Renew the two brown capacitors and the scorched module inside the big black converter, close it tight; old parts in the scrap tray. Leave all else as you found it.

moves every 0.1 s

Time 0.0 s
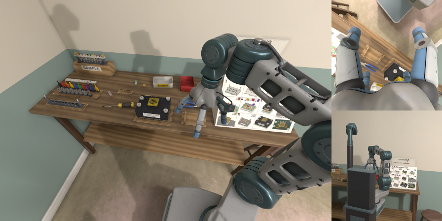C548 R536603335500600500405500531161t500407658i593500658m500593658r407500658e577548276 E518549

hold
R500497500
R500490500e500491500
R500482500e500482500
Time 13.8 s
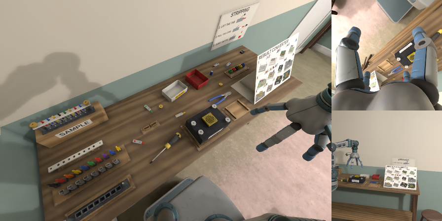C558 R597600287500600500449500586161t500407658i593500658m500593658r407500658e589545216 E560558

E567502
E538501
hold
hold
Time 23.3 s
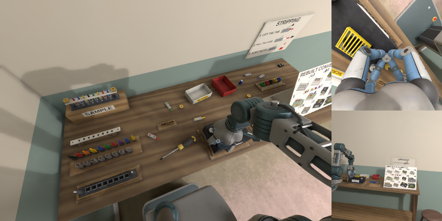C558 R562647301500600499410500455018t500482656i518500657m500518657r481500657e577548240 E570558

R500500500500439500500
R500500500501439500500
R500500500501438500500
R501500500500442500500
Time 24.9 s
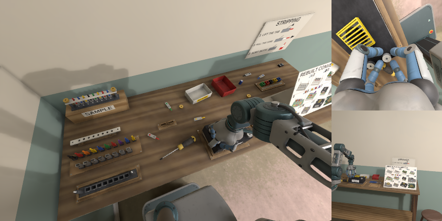C558 R561647301500600500411500454035t500473657i527500657m500527657r473500657e577548239 E570558

R500500500500563500500m500502500r499500500
R501500500500563500500
R501500500500562500500m500499500
R500500500500562500500
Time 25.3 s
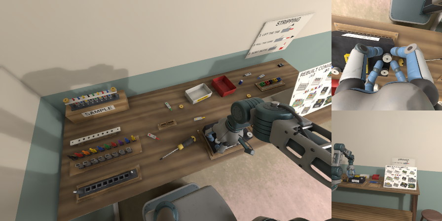C558 R562647301500600500409500541037t500473657i527500657m500528657r472500657e577548239 E570558

R499500500500562500500
R500500500500563501500
R500500500500563501500
R500500500500562500500
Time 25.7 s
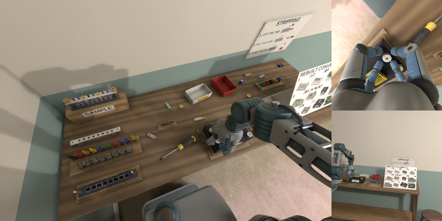C558 R561647301500600500476500597036t500473657i527500657m500527657r472500657e577548239 E570558

R500500500500562500500t500502500i496500499m500496499r504500499
R501500500500562500500t500506497i490500496m500490496r510500496
R501500499500562501500t500500501i501500501m500501501r500500501
R500500500500562500500t500498501r497500501
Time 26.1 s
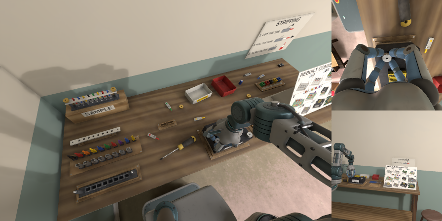C558 R562647301500600500560500580029t500475656i524500656m500523656r477500656e576547239 E570558

R500500500500563500500
R500500500500563500500m500503501r497500501
R500500500500562500500
R500500500500562500500e502502499
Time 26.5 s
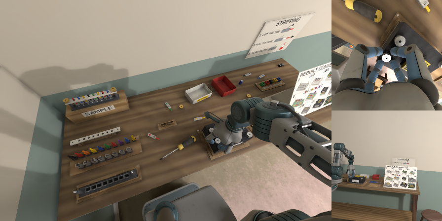C558 R562647301500600500599500514036t500473657i527500658m500527658r473500657e576547240 E570558

R500500500500563500500
R501500499500563500500
R500500500500562500500i501500500
R499500500500558500500
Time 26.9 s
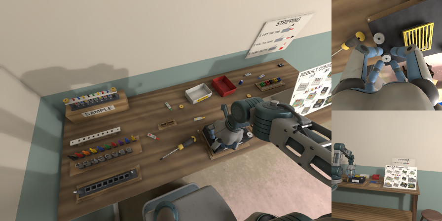C558 R562647301500600500564500424036t500473657i527500658m500527658r473500658e576547240 E570558

R500500499500538500500
hold
hold
hold
R500501500500502500500t500505500i495500500m500495500r505500500
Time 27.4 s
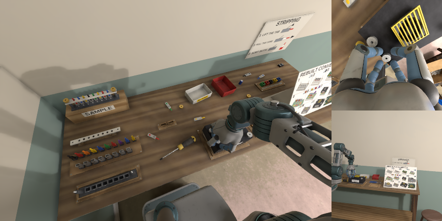C558 R562647301500600500545500411036t500473657i528500658m500527658r473500658e576547240 E570558

R500501500500504500500
Rt500505500i495500500m500495500r505500500
Rt500505500i495500500m500495500r505500500
Rt500505500i495500500m500495500r505500500
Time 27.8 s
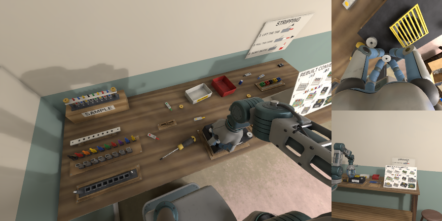C558 R562647301500600500542500409025t500479658i523500658m500522658r478500658e576547240 E570558

R500501500500496500500t500501500i495500500m500495500r505500500
R500501500500475500500t500499500i495500500m500499500r500500499
R500501500500453500500t500510495i487500493m500486493r514500492
R500501500500441500500t500519490i475500485m500474485r527500484
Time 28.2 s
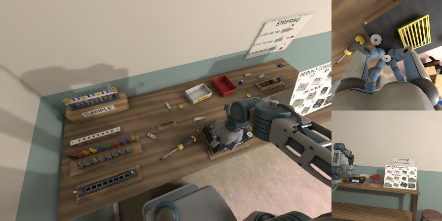C558 R562647301500600500569500428022t500480658i519500658m500520658r479500658e576547240 E570558

R500501500500438500500t500526485i466500476m500464476r537500476
R500500499500438500500t500524486
R501500499500438500500m500466477
R501500500500438500500
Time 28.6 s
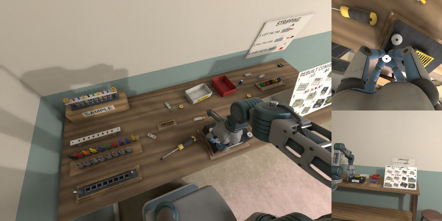C558 R561647301500600500600500508018t500481657i518500657m500518657r481500657e576547239 E570558

R501500500500439500500r534500477
R501500500499439500500
R501500500499438500500
R501500500500438500500
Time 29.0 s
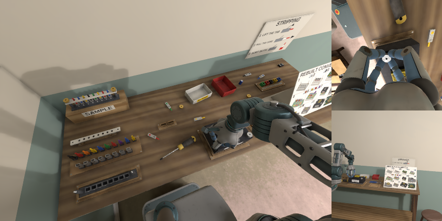C558 R561647301500600500566500575018t500481657i518500657m500518657r481500657e577548240 E570558

R501500500500439500500
R501500500500439500500
R501500500500439500500
R501500500500439500500
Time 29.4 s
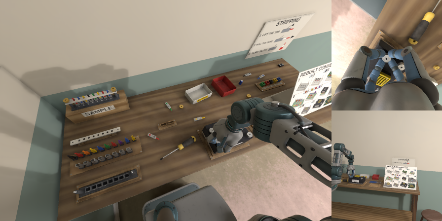C558 R561647301500600500473500596018t500482657i518500657m500518657r481500657e577548239 E570558

R501500500500439500500
R501500500500438500500
R501500500500438499500
R501500500500439499500
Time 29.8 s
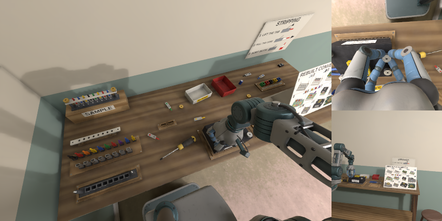C558 R561647301500600500408500539018t500482656i518500657m500518657r481500657e577548239 E570558

R501500500500439500500
R501500500500438500500
R501500500500438500500
R500500500500439499500
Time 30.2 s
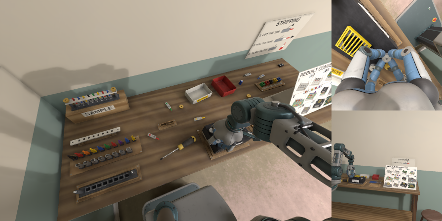C558 R562647301500600500411499454018t500482656i518500657m500518657r481500657e577548239 E570558

R500501500500439500500
R500501500500438500500
R501500500501442500500
R500500500501463500500
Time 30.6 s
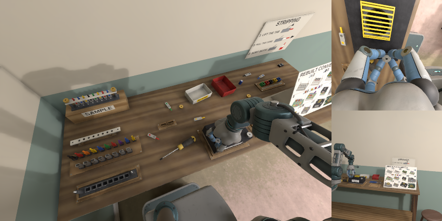C558 R562647301500600500477500403018t500482656i518500657m500518657r481500657e577548239 E570558

R500501500500486500500
hold
R500500500500500500500
Ri467499476m499466476r534499477
R500500500500499500500t500512494i482499490m500481490r519499490
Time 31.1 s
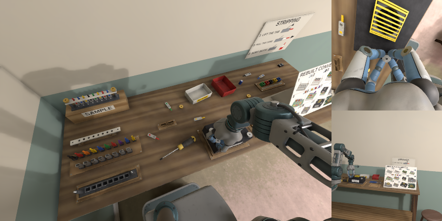C558 R561647301500600500490500401018t500482656i518500657m500518657r481500657e577548239 E570558

R500500500500497500500t500501500i500500501m500500501r501500500
R500500500500510500500t500498500i502500500m500502500r498500500
R500500500500535500500t500496500i504500500m500504500r496500500
R500501500500554500500t500493499i507500499m500507499r494500499
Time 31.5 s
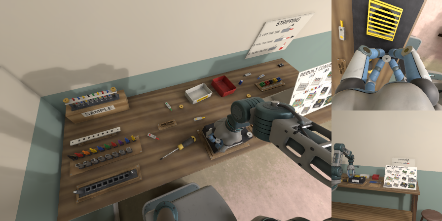C558 R561647301500600500480500402023t500479657i520500658m500521658r479500658e577548240 E570558

R500501500500561500500t500493500i508500499m500508499r493500499
R500500500500562500500t500496501i505500500m500506500r496500500e501502499
R500500500500562500500
R500500499500561500500m500500501
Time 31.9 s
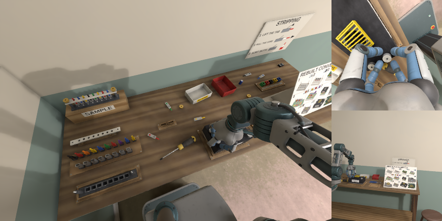C558 R562647301500600500408500462037t500473657i527500657m500528657r473500657e577548239 E570558

R500500500500561500500m500499500
R500500500500561500500
R501500500500562500500t500499500
R500500500500562500500
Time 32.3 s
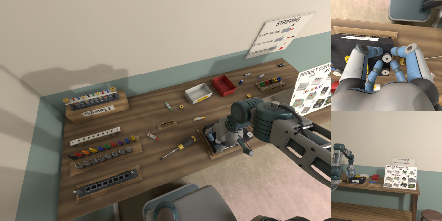C558 R562647301500600500412500547036t500473658i528500657m500528657r473500657e577548239 E570558

R500500500500561500500
R500500500500561501500
R500500500500561501500
R500500500500561500500
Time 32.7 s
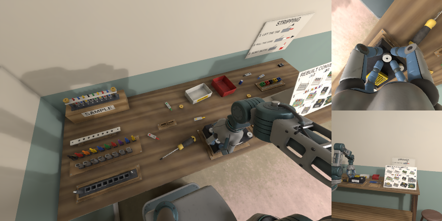C558 R562647301500600500480500598037t500472658i528500657m500528657r473500657e576547239 E570558

R500500500500561500500
R500500500500562500500
R500500500500562501500
R500500500500561500500e502502499
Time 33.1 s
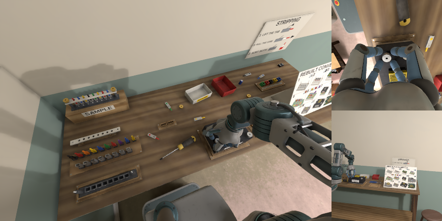C558 R561647301500600500563500577037t500472658i528500657m500528657r473500657e576547240 E570558

R500500499500561500500
R501500499500561500500
R500500501501561500500
R500500501500562500500
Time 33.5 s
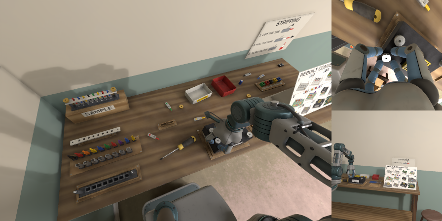C558 R562647301500600500600500501037t500472658i528500657m500527657r473500657e577548239 E570558

R500500499500562500500
R500500499500561500500
R500500500500561500500
R501501500500549500500t500501500
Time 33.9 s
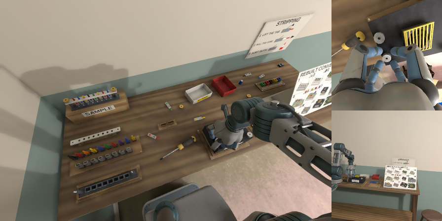C558 R562647301500600500564500423037t500472658i528500657m500527657r473500657e576547240 E570558

R500500500500525500500
hold
hold
hold
